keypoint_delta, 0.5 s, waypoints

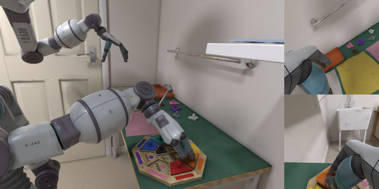R 165 346 443, 59 81 1, 11 -6 -99, 0, tips 23 43 154, 24 72 155, 9 55 80. L -172 113 1042, 0 100 0, -96 0 -29, 119, tips 21 14 152, 30 -130 154, 6 -130 154. Base. Camera 1128, 1 31 95, 100 -3 0

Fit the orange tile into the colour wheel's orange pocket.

R500500499495503500494504509t500505498i501494498m500500501 L500500500 B500500500
